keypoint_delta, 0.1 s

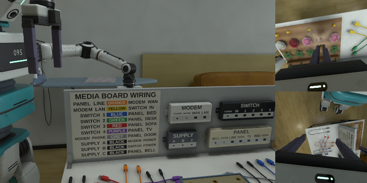R -268 85 666, 0 100 0, 13 0 99, 128. L -35 411 1141, 3 99 -14, 98 0 18, 13. Base. Camera 538, 0 23 97, 100 -2 0

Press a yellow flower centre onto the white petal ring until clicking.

R500500500 L507469459488500497512500501 B500500500
